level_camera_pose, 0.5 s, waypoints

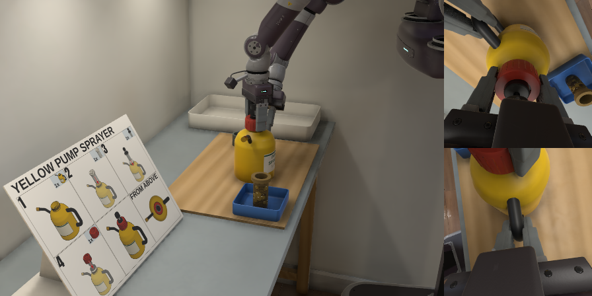R 128 574 1490, -19 82 -54, -94 0 33, 18. L 97 519 1403, 0 100 0, 37 0 -93, 60. Camera 694, 0 39 92, 100 0 0
R532644622481582446406500533018 L524630601500600500537500407060

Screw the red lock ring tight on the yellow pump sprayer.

R532643622481582446406500533050 L524630601500600500537500407078
